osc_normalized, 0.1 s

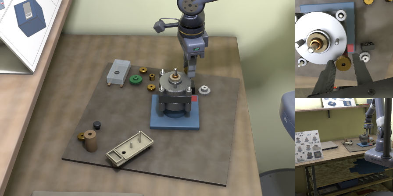R 395 -213 147, 0 0 -100, -14 -99 0, 32. Camera 823 742 942, -23 -72 -65, -95 32 -2

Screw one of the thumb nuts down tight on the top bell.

[0.000, 0.000, 0.004, 0.000, 0.000, 0.329, 0.41]
